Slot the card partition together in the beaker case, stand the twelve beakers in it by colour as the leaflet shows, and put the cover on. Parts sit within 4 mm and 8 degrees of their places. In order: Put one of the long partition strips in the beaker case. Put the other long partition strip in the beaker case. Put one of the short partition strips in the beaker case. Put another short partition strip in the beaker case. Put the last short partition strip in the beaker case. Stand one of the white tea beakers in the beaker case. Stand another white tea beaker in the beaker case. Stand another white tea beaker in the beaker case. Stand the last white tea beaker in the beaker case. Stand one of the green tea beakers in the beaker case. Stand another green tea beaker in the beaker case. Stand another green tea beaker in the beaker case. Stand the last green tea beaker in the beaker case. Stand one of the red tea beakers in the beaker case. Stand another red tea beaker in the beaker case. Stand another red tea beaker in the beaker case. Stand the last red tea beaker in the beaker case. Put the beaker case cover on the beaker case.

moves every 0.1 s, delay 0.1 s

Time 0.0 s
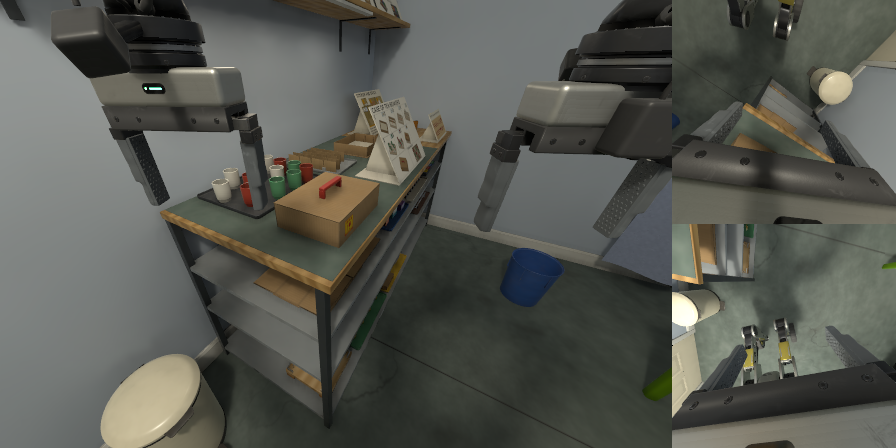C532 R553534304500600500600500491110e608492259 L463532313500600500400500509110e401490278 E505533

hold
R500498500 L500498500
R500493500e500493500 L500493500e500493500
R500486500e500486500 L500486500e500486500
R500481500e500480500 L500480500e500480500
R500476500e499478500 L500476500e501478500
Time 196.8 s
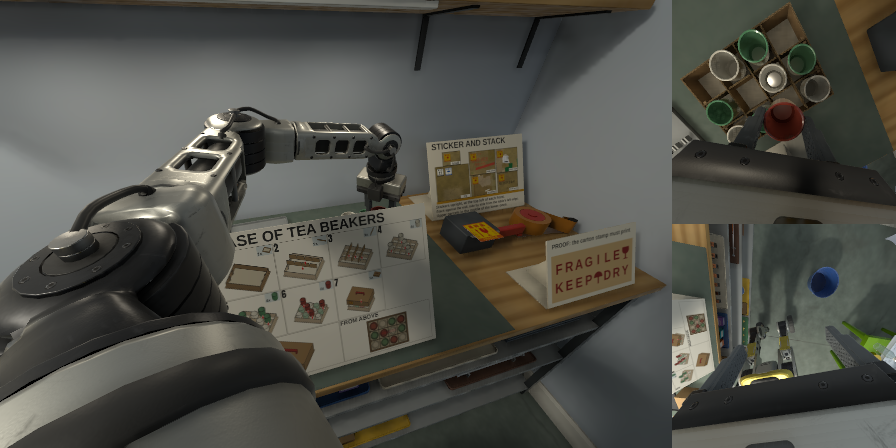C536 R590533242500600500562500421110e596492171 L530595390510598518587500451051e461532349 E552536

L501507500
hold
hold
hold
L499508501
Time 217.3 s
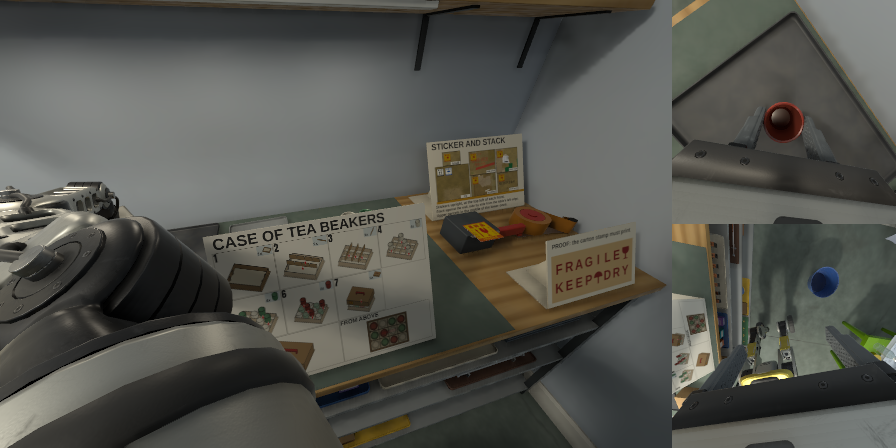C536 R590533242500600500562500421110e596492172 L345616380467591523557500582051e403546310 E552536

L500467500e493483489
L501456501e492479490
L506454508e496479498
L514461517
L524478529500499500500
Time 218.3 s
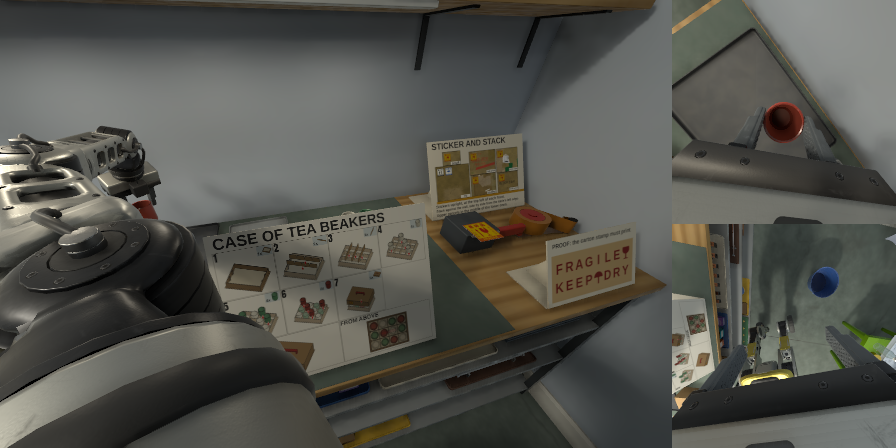C536 R590533242500600500562500421110e596492172 L362593399466591523556500583051e408534320 E552536

L546500528
L548500525501499500500
L549500521501499500500
L551500518500499500500
L552500515
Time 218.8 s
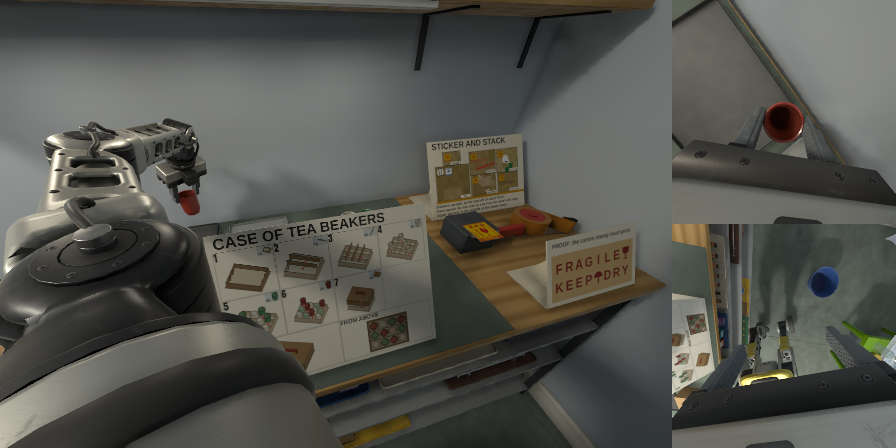C536 R591533242500600500562500421110e596492172 L387593413465591523554500584051e418533330 E552536

L553500512500499500500
L553500509
L553500507500499499500
L554500504
L554500503500499500500
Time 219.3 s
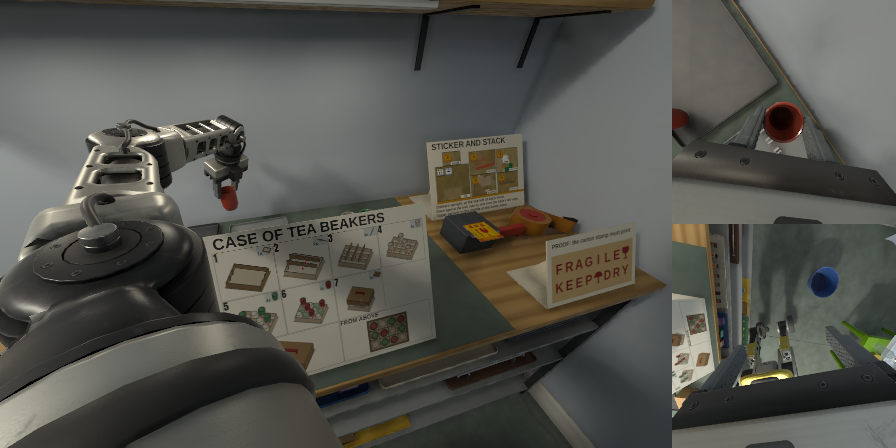C536 R591533242500600500562500421110e596492172 L415593420465591522553500585051e426534336 E552536

Re500500499 L554500501e520498511
L554500499
L554499498500499499500
L553500496
L554500495
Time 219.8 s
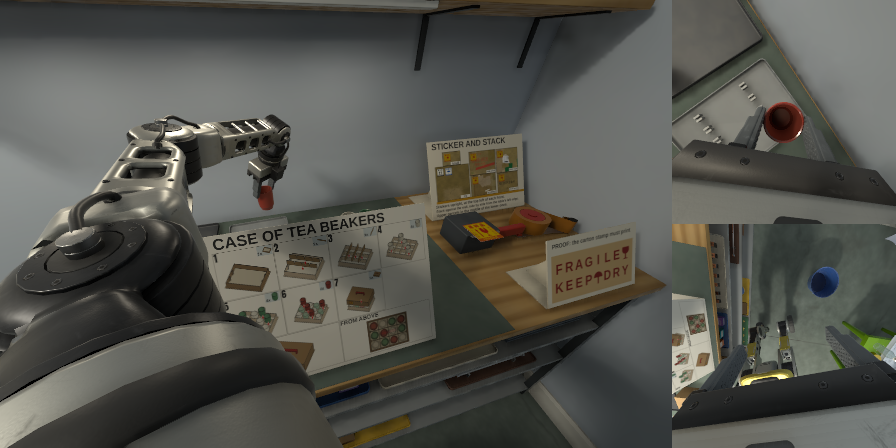C536 R590533242500600500562500421110e596492172 L444593420465591521551500586051e436533342 E552536

L554500494500499500500
L554500492
L553500491
L553500490
L551501490
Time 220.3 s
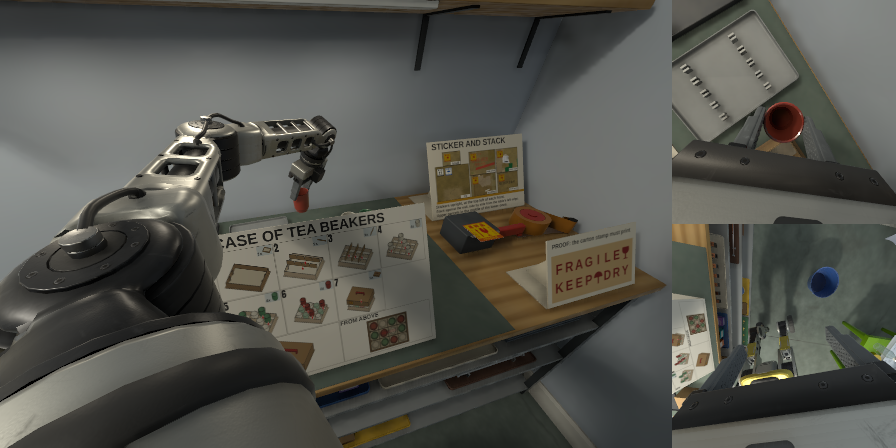C536 R590533242500600500562500421110e596492172 L473593417465591521550500587051e450534347 E552536

L544503491500499500500
L534506492
L519509495
L507510498
L501506500
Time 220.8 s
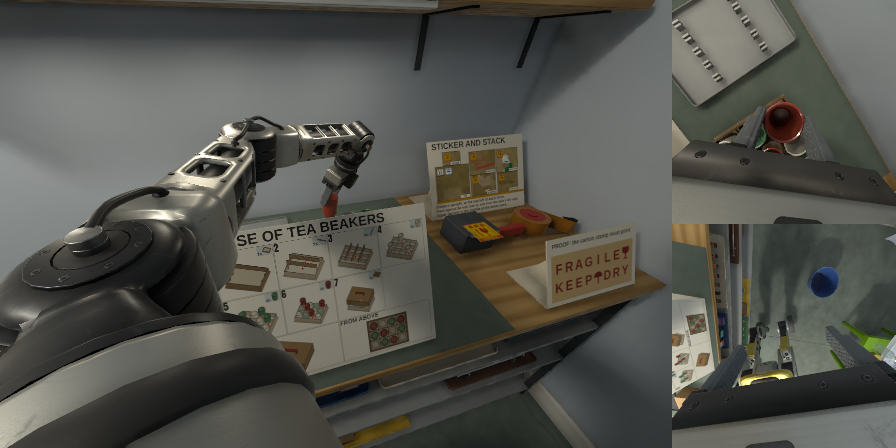C536 R590533242500600500562500421110e596492172 L493596412464591520549500587051e463535349 E552536

hold
L500500500
hold
L500501500
L500508500
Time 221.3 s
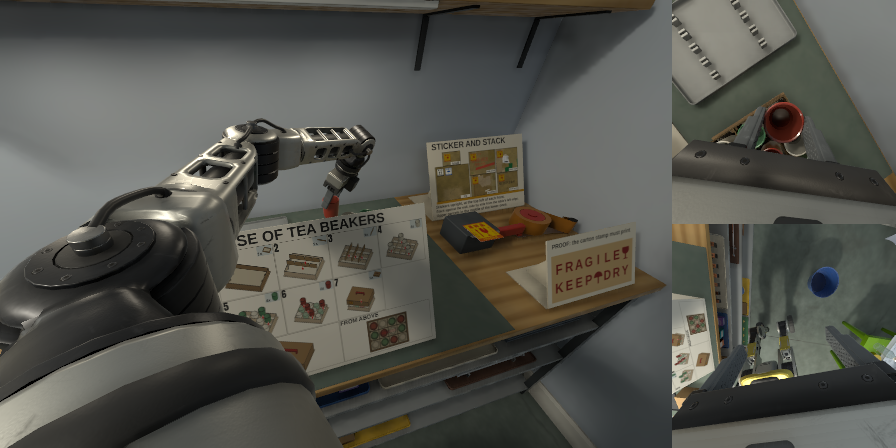C536 R590533242500600500562500421110e596492172 L493597412465591520549500587051e464536349 E552536

L500517500
L499526500
L500530500
L500528500
L501523500
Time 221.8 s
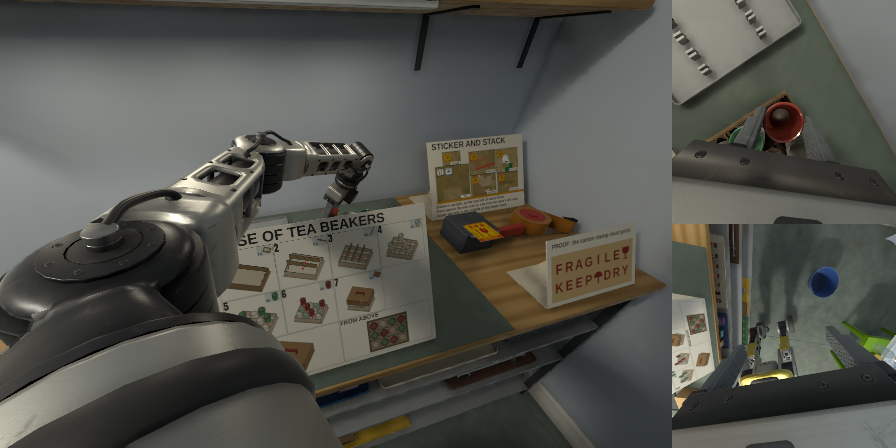C536 R591533242500600500562500421110e596492171 L493609412464591520549500587051e466540349 E552536

L500517500
L500511500
L500505500
hold
hold
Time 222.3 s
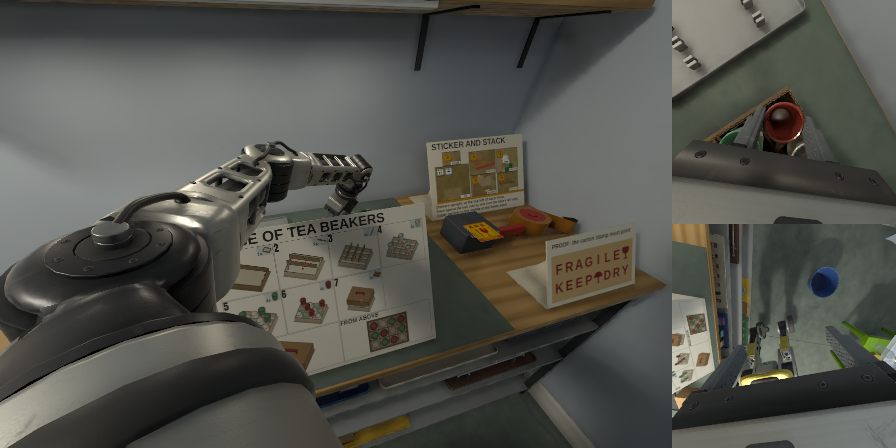C536 R591533242500600500562500421110e596492172 L493615412465591521549500587051e468544348 E552536

L500501500500500500515
hold
hold
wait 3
L500492500
L500483500
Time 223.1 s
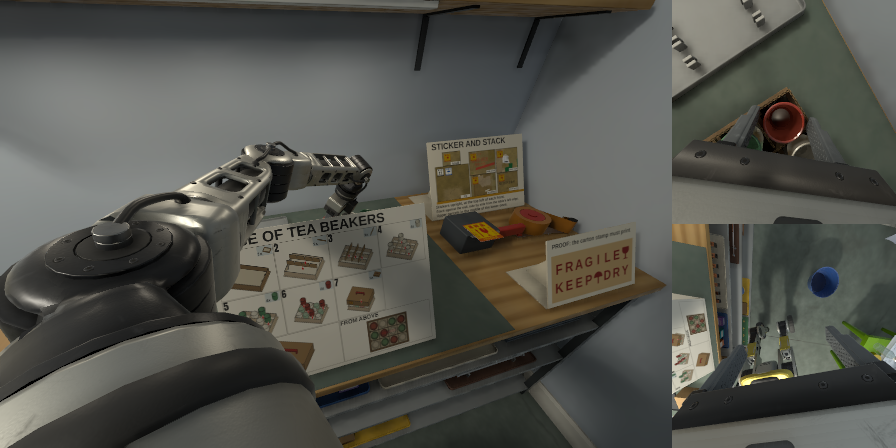C536 R591533242500600500562500421110e596492172 L493616412465591520549500587066e468544348 E552536

L500469500
L500460500
L500460500e492479501
L500466500e496483501
L500476499
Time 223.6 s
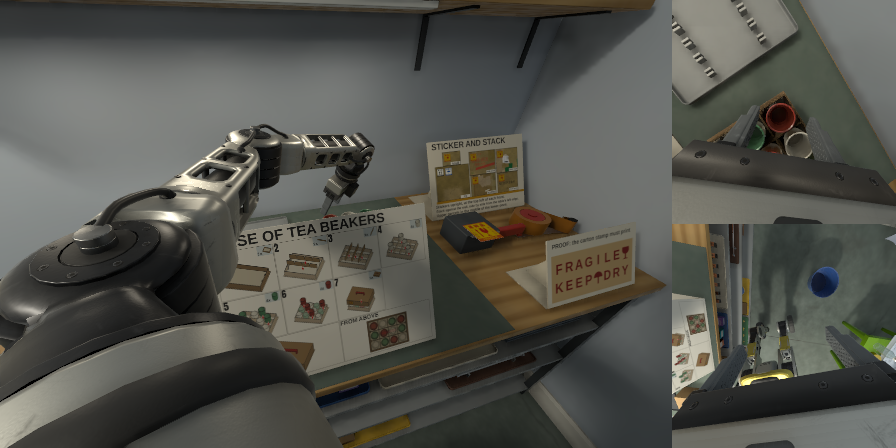C536 R591533242500600500562500421110e596492172 L493600412465591521549499587066e464537349 E552536

L500486500
L500494500
hold
hold
hold
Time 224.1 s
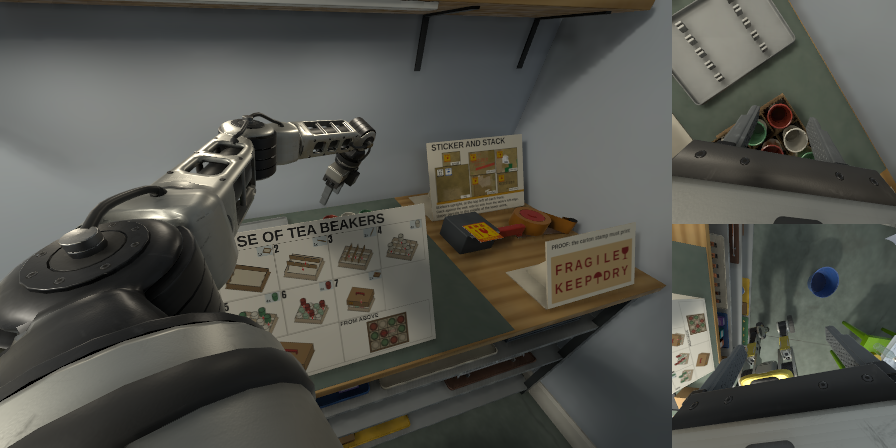C536 R590533242500600500562500421110e596492172 L493593412465591521549500587066e463534349 E552536

B500500501
B500500505
B500500511
B500500517
B500500523
L499500500 B500500529
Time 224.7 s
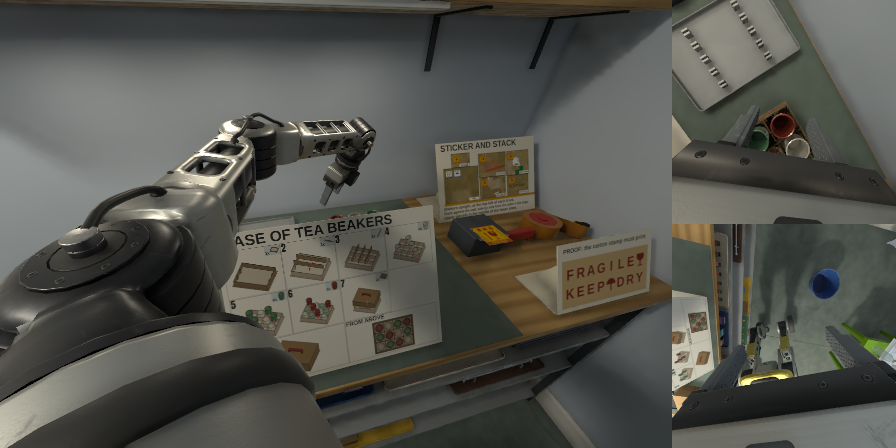C536 R591533242500600500562500421110e596492171 L493593412465591521549500587066e464534349 E552536

L498500500 B500500534
B500500539
R500500501 B500500545
B500500550
B500500554
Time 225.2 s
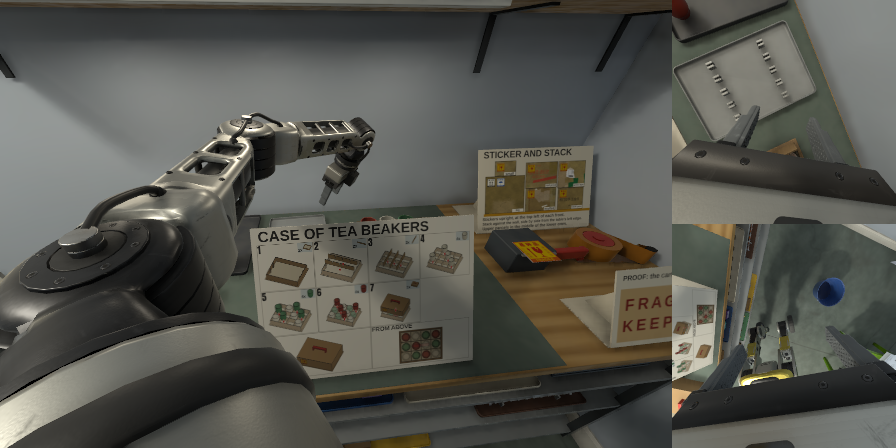C536 R591533242500600500562500421110e595492170 L493593412465591521549500587066e465534350 E552536

L499500500 B500500559
B500500563
B500500567
B500500571
B500500575
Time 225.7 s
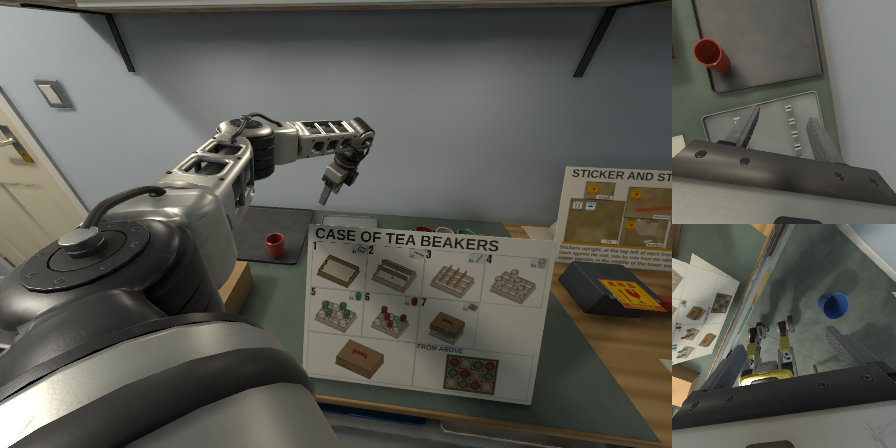C536 R591533242500600500562500421110e595492169 L493593412465591521549500587066e466534350 E552536

R499500500 L499500500 B500500577
B500500580
B500500582
B500500584
R500500501 B500500585
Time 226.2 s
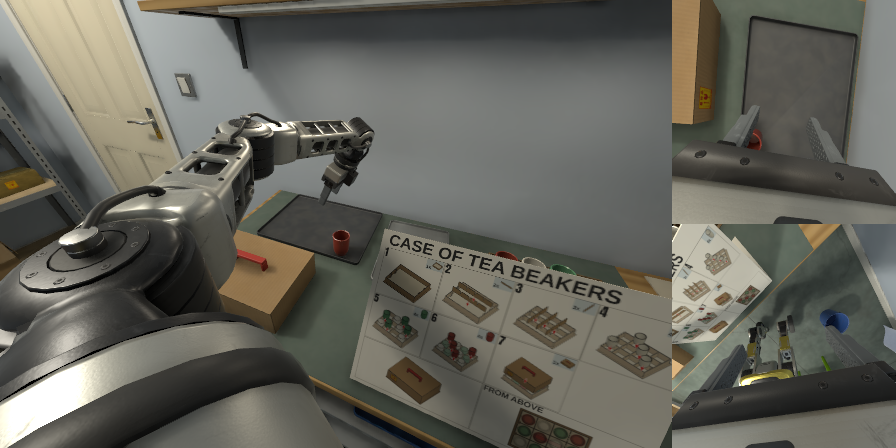C536 R590533242500600500562500421110e595492169 L492593412465591521549500587066e466534350 E552536

B500500586
B500500587
B500500588
B500500588
B500500587
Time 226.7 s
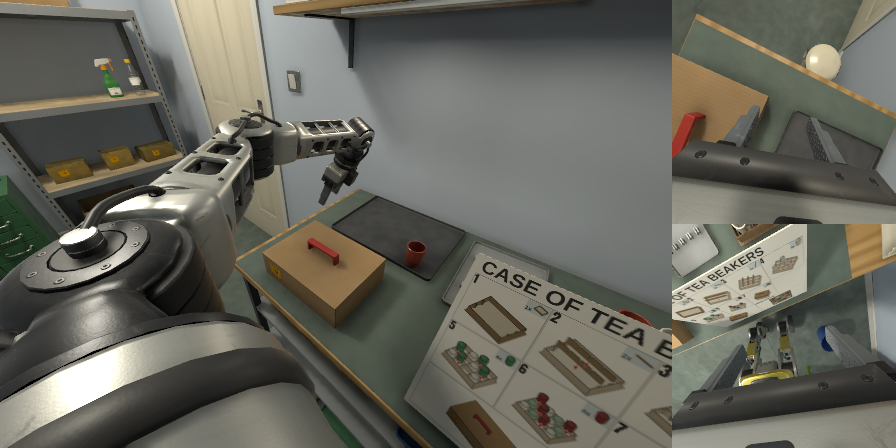C536 R590533243500600500562500421110e594492169 L492593412465591521549500587066e467534350 E552536

B500500585
B500500584
B500500583
B500500581
B500500578
